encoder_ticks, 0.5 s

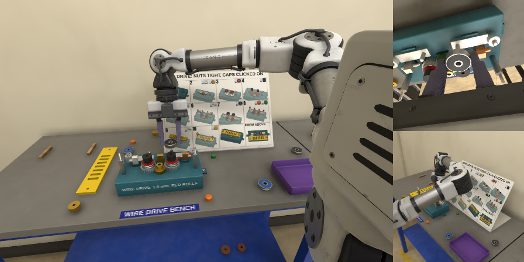R joints 27 109 -93 100 -57 89 71, 647 210 113, -25 0 -97, 0 -100 0, 38. Torso joints 605. Base. Camera 143 184 412, 88 -9 -47, -11 -99 -1
2351,3293,995,3185,1395,3061,2857,38,605,0,0,2048

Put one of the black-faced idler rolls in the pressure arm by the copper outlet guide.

2350,3276,974,3197,1376,3040,2860,28,605,0,0,2048
